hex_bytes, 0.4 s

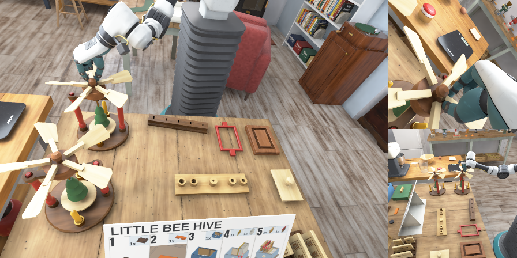R -269 460 587, -9 99 7, -91 -5 -41, 1, tips 16 35 124, 16 57 126, 6 45 62, -10 43 56, -22 42 51. Base. Camera 714, 12 74 66, 99 -17 0

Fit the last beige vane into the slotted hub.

800800800800800800F247F174482B7E58C9839800800800800800800800800800800800800
